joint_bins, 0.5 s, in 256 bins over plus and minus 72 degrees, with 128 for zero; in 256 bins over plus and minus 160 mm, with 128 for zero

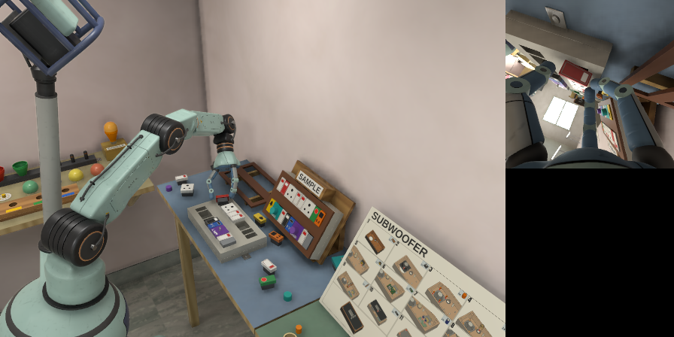R joints -38 54 53 -31 101 58, 457 246 865, -17 -67 -73, 97 -24 0, 39, tips 0 -64 147, 8 5 147, -8 5 147. Torso joints 177. Base. Camera 60 -991 1735, 31 80 -51, 93 -38 -2

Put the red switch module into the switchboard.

128 128 130 128 126 129 71 128 128 128 128 128 128 128 128 128 128 128 128 128
